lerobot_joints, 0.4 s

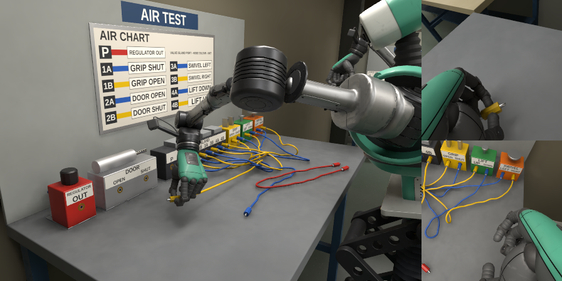R joints 141 109 -85 116 -74 108 -143, 309 -424 283, -18 40 -90, 93 -21 -29, 20, tips 16 22 106, 17 72 108, 6 43 74, -10 40 66, -22 40 59. L joints 125 44 -134 88 -84 99 10, 507 380 43, 22 23 -95, 85 -52 7, 1, tips 19 -35 106, 19 -57 107, 6 -45 62, -10 -43 56, -22 -42 51. Torso joints 195. Base. Camera 35 917 404, 54 -80 -27, -83 -56 0
{"right_j1.pos": 141.3, "right_j2.pos": 108.5, "right_j3.pos": -84.8, "right_j4.pos": 116.2, "right_j5.pos": -73.9, "right_j6.pos": 108.2, "right_j7.pos": -143.0, "right_grip.pos": 21, "right_thumb_x.pos": 16.3, "right_thumb_y.pos": 22.0, "right_thumb_z.pos": 105.9, "right_index_x.pos": 16.6, "right_index_y.pos": 71.6, "right_index_z.pos": 107.8, "right_middle_x.pos": 6.0, "right_middle_y.pos": 43.3, "right_middle_z.pos": 74.2, "right_ring_x.pos": -9.8, "right_ring_y.pos": 40.0, "right_ring_z.pos": 65.8, "right_little_x.pos": -21.6, "right_little_y.pos": 39.5, "right_little_z.pos": 59.1, "left_j1.pos": 124.6, "left_j2.pos": 43.9, "left_j3.pos": -134.2, "left_j4.pos": 87.5, "left_j5.pos": -83.6, "left_j6.pos": 99.1, "left_j7.pos": 9.9, "left_grip.pos": 1, "left_thumb_x.pos": 18.8, "left_thumb_y.pos": -34.9, "left_thumb_z.pos": 105.7, "left_index_x.pos": 18.6, "left_index_y.pos": -56.8, "left_index_z.pos": 107.3, "left_middle_x.pos": 6.4, "left_middle_y.pos": -44.6, "left_middle_z.pos": 62.4, "left_ring_x.pos": -9.9, "left_ring_y.pos": -43.3, "left_ring_z.pos": 55.9, "left_little_x.pos": -22.0, "left_little_y.pos": -42.0, "left_little_z.pos": 50.5, "t1.pos": 195.0, "forward.pos": 0.0, "left.pos": 0.0, "turn_left.pos": 0.0}

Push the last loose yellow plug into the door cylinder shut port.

{"right_j1.pos": 141.4, "right_j2.pos": 108.7, "right_j3.pos": -85.3, "right_j4.pos": 116.3, "right_j5.pos": -74.1, "right_j6.pos": 108.0, "right_j7.pos": -143.0, "right_grip.pos": 21, "right_thumb_x.pos": 16.2, "right_thumb_y.pos": 21.5, "right_thumb_z.pos": 106.1, "right_index_x.pos": 16.4, "right_index_y.pos": 71.5, "right_index_z.pos": 107.8, "right_middle_x.pos": 6.3, "right_middle_y.pos": 43.6, "right_middle_z.pos": 73.8, "right_ring_x.pos": -9.8, "right_ring_y.pos": 40.0, "right_ring_z.pos": 65.9, "right_little_x.pos": -21.4, "right_little_y.pos": 39.5, "right_little_z.pos": 58.8, "left_j1.pos": 123.5, "left_j2.pos": 42.7, "left_j3.pos": -131.6, "left_j4.pos": 93.0, "left_j5.pos": -94.1, "left_j6.pos": 97.6, "left_j7.pos": 1.9, "left_grip.pos": 1, "left_thumb_x.pos": 20.7, "left_thumb_y.pos": -57.2, "left_thumb_z.pos": 91.2, "left_index_x.pos": 23.7, "left_index_y.pos": -35.3, "left_index_z.pos": 92.2, "left_middle_x.pos": 6.4, "left_middle_y.pos": -44.6, "left_middle_z.pos": 62.3, "left_ring_x.pos": -10.2, "left_ring_y.pos": -42.7, "left_ring_z.pos": 55.7, "left_little_x.pos": -21.6, "left_little_y.pos": -42.0, "left_little_z.pos": 50.4, "t1.pos": 196.6, "forward.pos": -0.1, "left.pos": 0.0, "turn_left.pos": 0.0}
